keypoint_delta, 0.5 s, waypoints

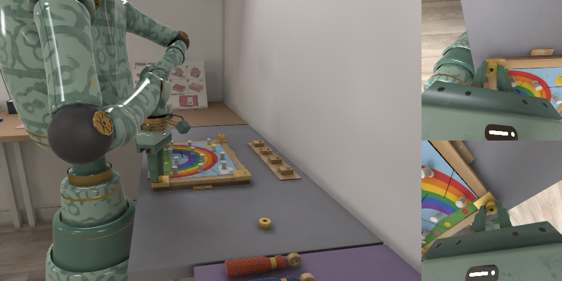R -141 313 740, -1 100 0, -24 -1 -97, 24. L -193 313 1059, -1 100 0, 99 1 -11, 24. Base. Camera 357, 0 29 96, 100 1 0

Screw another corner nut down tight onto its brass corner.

R500500501460499508536499489 L500500499505500538495499461 B500500500
